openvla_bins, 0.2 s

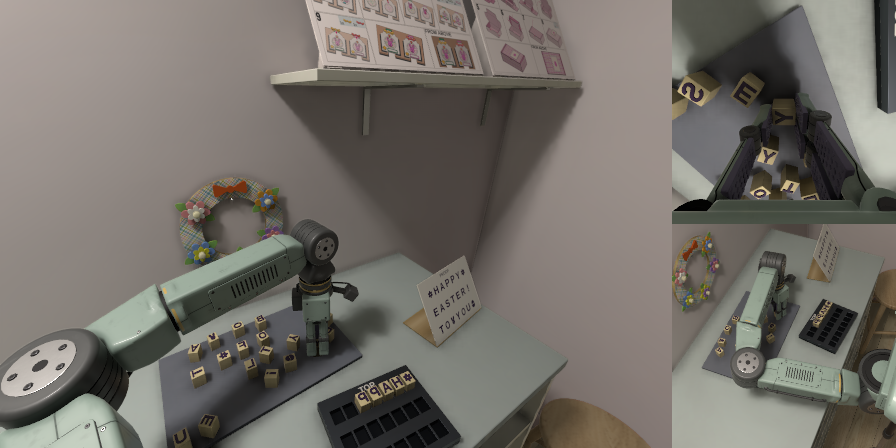R -41 256 619, 0 91 41, 10 41 -91, 23. Base. Camera 532, 0 -91 -41

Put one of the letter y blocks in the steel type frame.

128 127 127 128 128 128 0 128 128 128
